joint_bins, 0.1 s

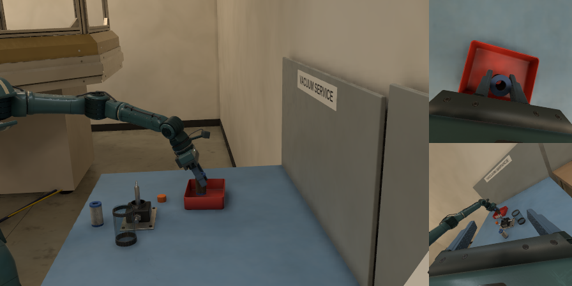R joints 11 17 -11 141 -124 62 11, 399 -40 283, 56 83 -8, 74 -54 -40, 110. L joints 78 56 -88 52 75 -56 -147, 606 569 70, 38 24 -89, 52 -85 0, 35. Torso joints 398. Base. Camera 1398 -575 596, -52 81 -27, 84 54 -3

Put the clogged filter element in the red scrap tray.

128 128 128 128 128 128 128 255 126 127 128 126 128 130 128 70 128 128 128 128
